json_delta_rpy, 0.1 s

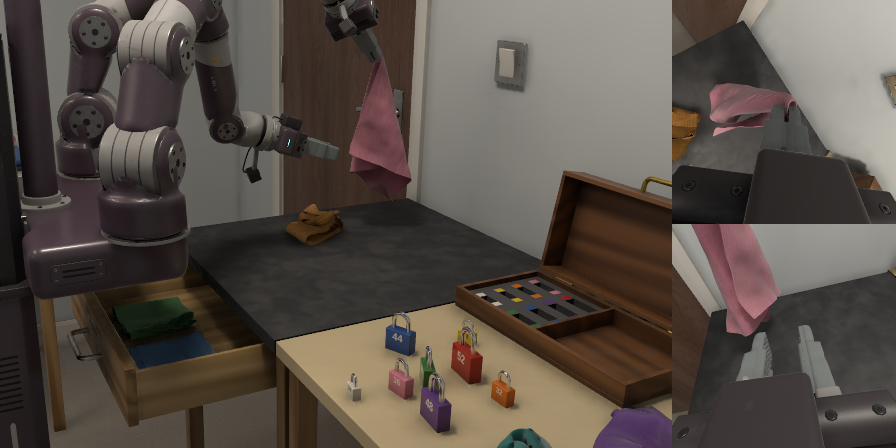R 493 60 1021, 95 -6 -32, -6 -100 0, 29. L 614 96 1207, 64 16 -75, 62 -68 39, 3. Base. Camera -203 -1276 1363, 45 84 -31, 88 -47 2

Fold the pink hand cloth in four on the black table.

{"left": {"grip": 0.06}}
